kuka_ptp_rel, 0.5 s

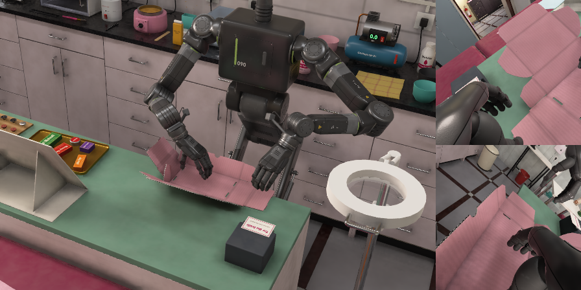R joints 40 19 -39 91 66 -84 -49, 444 -39 838, 3 0 -100, -3 100 0, 85, tips 15 -3 124, 21 97 125, 4 97 125, -12 97 121, -28 98 106. L joints 44 59 -49 114 56 -61 38, 469 221 906, -4 -20 -98, -97 23 -1, 52, tips 15 -16 124, 21 -82 125, 4 -84 125, -13 -81 121, -28 -84 109. Torso joints 306. Camera 1909 685 2005, -77 -34 -54, -43 90 5

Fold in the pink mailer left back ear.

R: PTP_REL {A1 -1.75, A2 -0.32, A3 -0.80, A4 -2.74, A5 -0.87, A6 2.82, A7 -2.91}
R: GRIP(84.7)
L: PTP_REL {A1 6.24, A2 -13.04, A3 -2.18, A4 -20.16, A5 -1.25, A6 0.65, A7 -6.70}
L: SET_thumb({thumb_x 0.4, thumb_y 2.5, thumb_z 0.1})
L: SET_index({index_x -0.3, index_y -0.3, index_z 0.0})
L: SET_middle({middle_x 0.0, middle_y 1.3, middle_z 0.0})
